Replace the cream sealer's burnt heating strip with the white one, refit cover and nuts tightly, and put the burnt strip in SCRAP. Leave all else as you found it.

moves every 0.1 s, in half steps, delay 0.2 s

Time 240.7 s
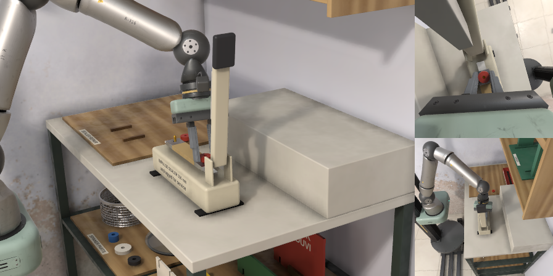C521 R497638584505594467401499485026e409549616

R504500505497600499500
R504500505497556499510
R506500504499490498508
R505500503499438498500
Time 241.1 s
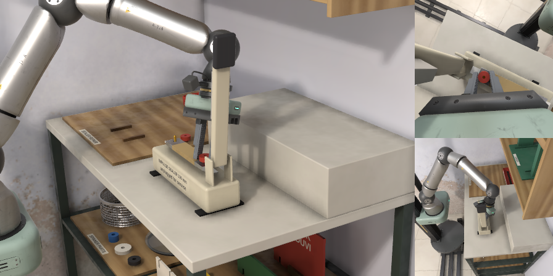C521 R496638584480594472418499558026e423560626

R501498497500406500500
R502498499500388500500
R503500501499384498500
R503498501500384500500
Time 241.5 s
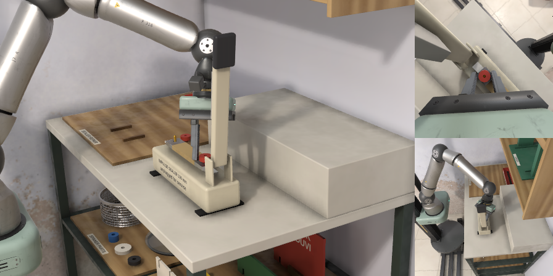C521 R497638584501594466400500497034e413552620

R503500501500384500500
R500500500500392500500
R501498502500402500500
R503500501500410500500
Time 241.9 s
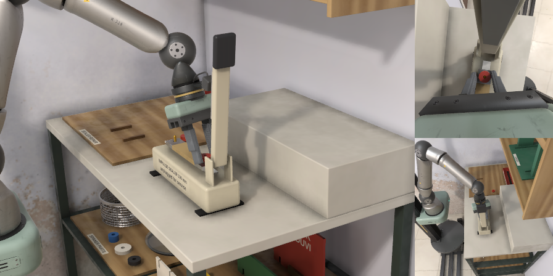C521 R497638584525594476431500428034e403545608

R500500500500412500500
R500498500500418500485
R500500500500466500500
R500500500500528500500
